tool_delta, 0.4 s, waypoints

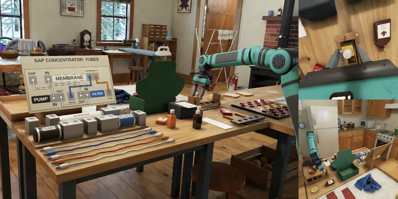R 322 415 1843, -21 97 -15, -60 0 80, 52. Base. Camera 495, 1 24 97, 100 -5 0

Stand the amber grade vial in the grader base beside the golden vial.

R528494442500498501500 B500500500
